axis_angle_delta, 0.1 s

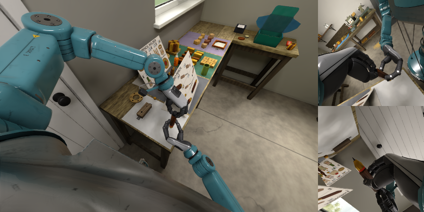R 379 89 171, 86 47 22, -47 88 -2, 17, tips 17 29 124, 24 62 126, 7 61 125. L 385 88 245, -1 1 -100, 2 100 1, 12, tips 16 -33 124, 23 -60 125, 6 -61 125. Base. Head 25 53. Camera 103 32 668, 54 25 -80, 42 -91 0

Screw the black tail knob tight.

right position: 0.0 0.0 -0.1; rotation: -0.81 -0.46 0.36 0.1; gripper: 0.3; thumb: 0.0 2.1 -0.7; index: -0.2 -1.1 -0.4; middle: -0.1 -0.9 -0.4
left position: -0.2 -0.1 0.0; rotation: -0.02 -0.01 -1.00 20.5; gripper: 0.0; thumb: 0.1 -1.9 -0.6; index: -0.1 0.8 -0.3; middle: 0.0 0.9 -0.4
base: 0.0 0.0 0.0
head: -0.1 0.0
